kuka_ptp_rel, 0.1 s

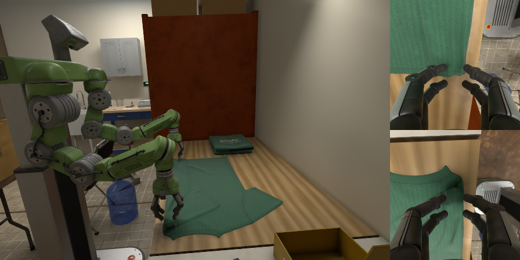R joints 12 -27 79 60 121 147 -71, 449 -278 53, 0 0 -100, -100 1 0, 30, tips 19 -23 147, 18 23 146, -18 23 147, -18 -23 146. L joints 18 -22 78 55 58 -145 39, 458 318 54, 0 0 -100, -100 1 0, 30, tips 18 23 147, 18 -23 147, -18 -23 146, -18 23 146. Torso joints 662. Base. Camera 529 -935 533, 5 97 -25, 100 -6 -5

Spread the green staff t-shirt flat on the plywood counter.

R: PTP_REL {A1 0.00, A2 0.05, A3 -0.24, A4 0.11, A5 0.14, A6 -0.17, A7 0.13}
R: GRIP(30.0)
L: PTP_REL {A1 0.00, A2 0.03, A3 -0.21, A4 0.09, A5 -0.14, A6 0.18, A7 -0.14}
L: GRIP(31.5)
L: SET_middle({middle_x 0.0, middle_y -1.6, middle_z -0.1})
L: SET_ring({ring_x 0.0, ring_y 2.0, ring_z 0.2})
